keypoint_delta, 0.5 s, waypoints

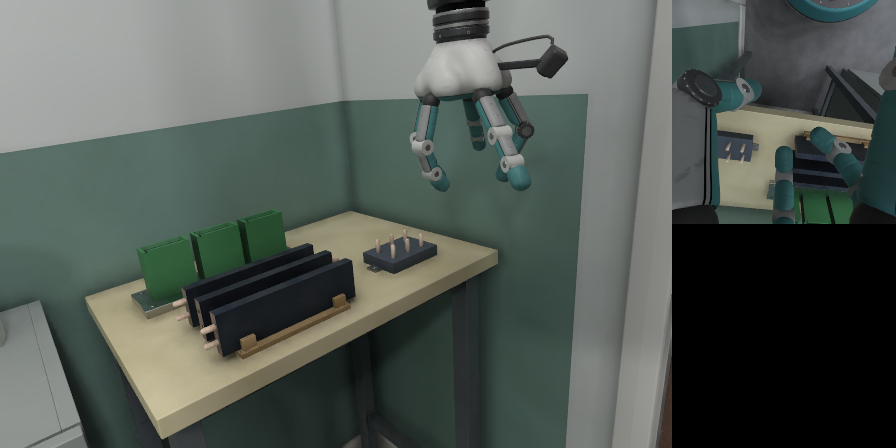R 141 130 547, 0 100 0, -99 1 12, 58, tips 0 -44 147, 113 -37 129, 20 27 147, -20 27 147, -113 -37 129. Base. Camera 337, -3 31 95, 99 10 0

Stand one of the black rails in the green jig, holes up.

R448541525482499476517500523t500511499i500500500m498498499r501498499l500500500
